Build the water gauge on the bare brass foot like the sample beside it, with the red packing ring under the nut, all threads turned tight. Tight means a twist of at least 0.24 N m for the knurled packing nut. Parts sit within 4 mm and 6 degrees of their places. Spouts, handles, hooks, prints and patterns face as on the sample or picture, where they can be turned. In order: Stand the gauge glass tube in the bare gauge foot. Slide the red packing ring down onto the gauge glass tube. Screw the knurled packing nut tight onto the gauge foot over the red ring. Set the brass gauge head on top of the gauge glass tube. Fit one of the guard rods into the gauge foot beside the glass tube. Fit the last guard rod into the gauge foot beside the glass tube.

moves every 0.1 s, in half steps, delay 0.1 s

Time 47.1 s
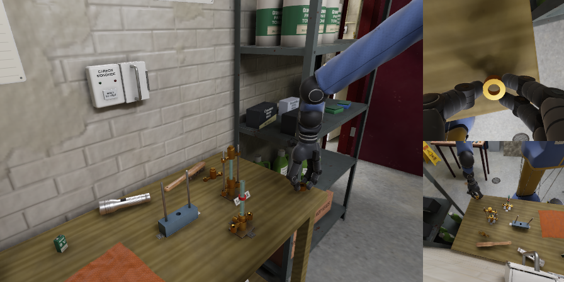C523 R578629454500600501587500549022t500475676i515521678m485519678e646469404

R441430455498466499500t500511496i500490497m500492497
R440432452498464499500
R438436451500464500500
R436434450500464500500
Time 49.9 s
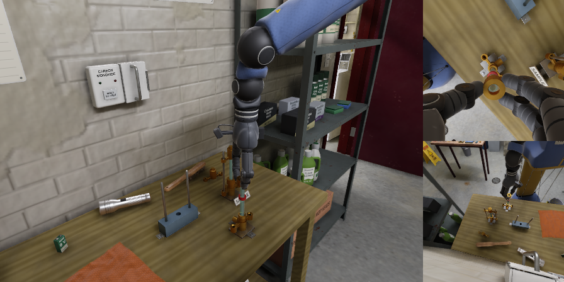C523 R519597411497600500497500600021t500476676i515521678m485518677e615453407

Ri500489496m500493498
hold
R502500497
R503504495
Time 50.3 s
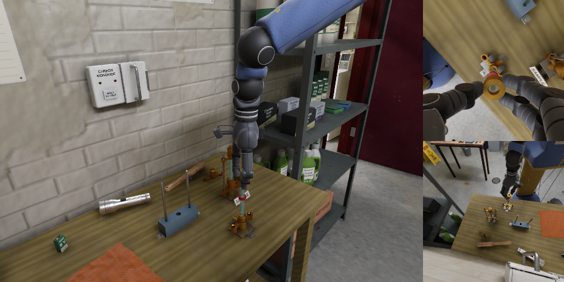C523 R519597411497600500497500600021t500476676i515521678m485518678e616453407

R503506495
R502506497
R500506496
R500504496
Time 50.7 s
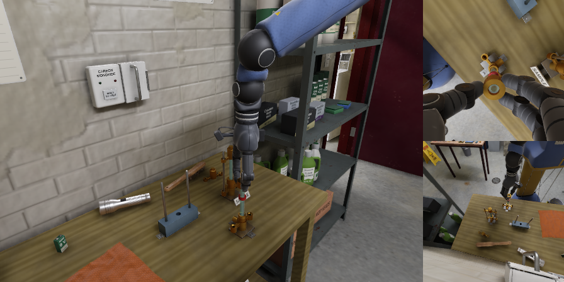C523 R520599411497600500497500600021t500476676i515521678m485518678e615454408

hold
hold
hold
hold
R501512498t500513496i500487496m500491497
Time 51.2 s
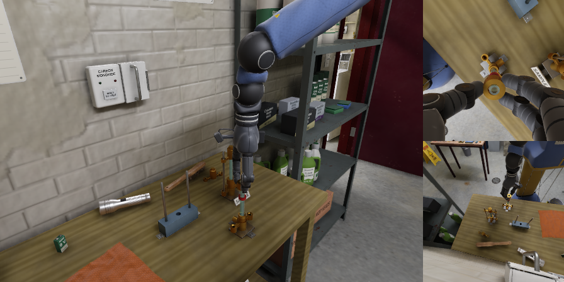C523 R520600410497600500497500600021t500476676i515521678m485518678e615454408

R501526498t500521491i500481492m500485494
R499538497t500523490i500479491m500483493
R499542497t500524490m500483493
R502546497
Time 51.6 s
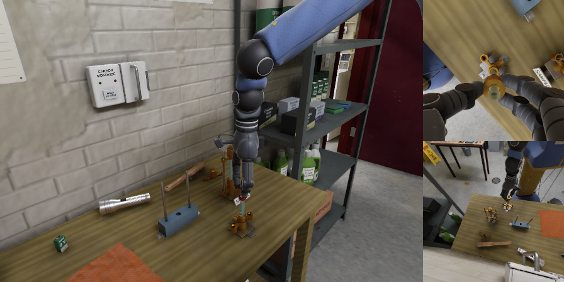C523 R519606410497600500497500600020t500476676i515520678m485517677e612458412

R502546497
R500546496
R500546496500500500500
R500540496
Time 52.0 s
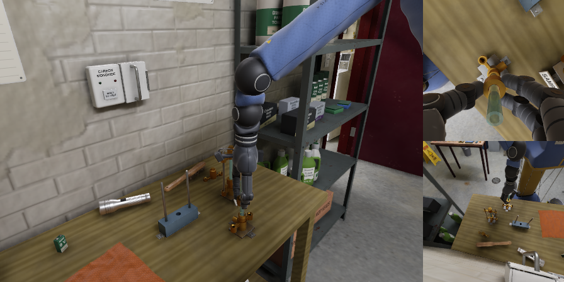C523 R519617410497600500497500600020t500476676i515520677m485517677e607464417

R501530498
R501520498
R502516497
R502514497
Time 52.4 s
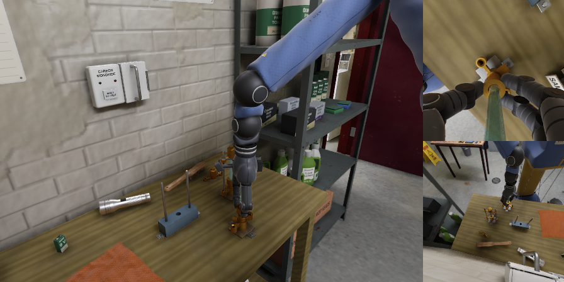C523 R519623410497600500497500600020t500476676i515520677m485517677e606467420

R501512498
hold
R500502496
hold
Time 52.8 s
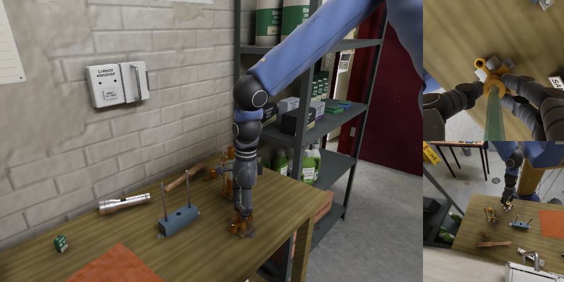C523 R520625411497600500497500600020t500476676i515520677m485517677e605468421

hold
R499502497500512496500t500519493i500482494m500487496
R499500497499526493500t500516495i500485495m500489497
R498500496500546496500t500514495i500486495m500491497
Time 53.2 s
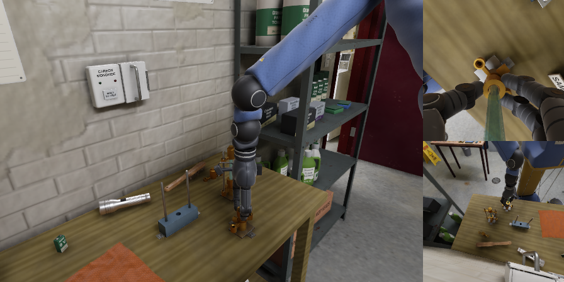C523 R519624411500600500506500600020t500476676i515520677m485518677e602467421

R499502497501568498500t500513496i500487496m500492498
R501502498500584500500t500512496i500488496m500493498
R501502498500592500500t500511497i500489496m500494498e507518508
R501502498500596500500t500510497i500490497
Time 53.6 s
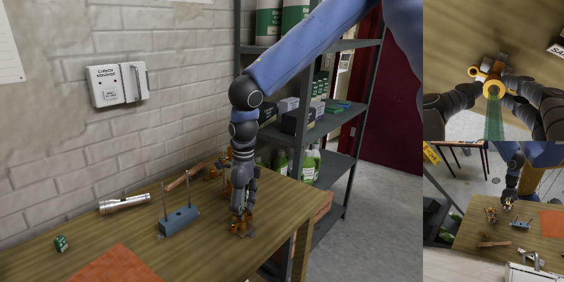C523 R519625410500600500559500580021t500476676i515520677m485518678e603469422

R501502498501600498500
R501502498501598498500t500510497m500495498
R501502498503600499500
R501502498502600501500
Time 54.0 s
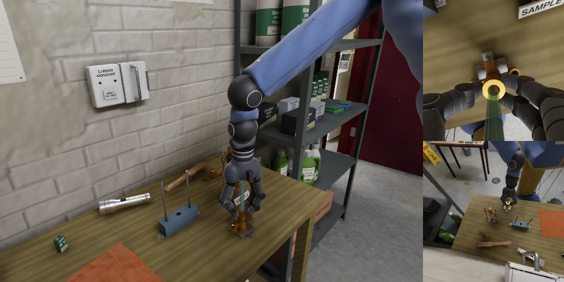C523 R519625410500600500598500520021t500475676i515520677m485518677e605473423

R501502498500600500500i500491497m500495499
R503502499501600498500t500509497
R504502498501598498500
R504502498501598498500
